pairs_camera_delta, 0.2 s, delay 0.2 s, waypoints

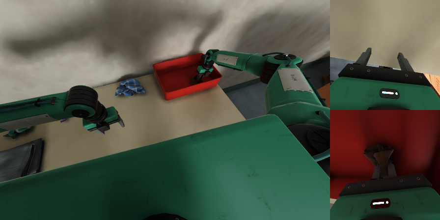R 267 -236 888, -19 54 82, 92 -20 34, 17. L -235 81 501, 0 50 86, 92 -34 20, 79. Base. Head -14 60. Camera 685, 0 -50 -87

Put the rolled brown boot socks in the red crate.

R: position x=+6 y=+0 z=+4 rotation rx=+0.4 ry=+1.5 rz=-1.0 grip=+21 | L: position x=+0 y=-1 z=+0 | base forward=+0 left=+0 turn_left=+0.0
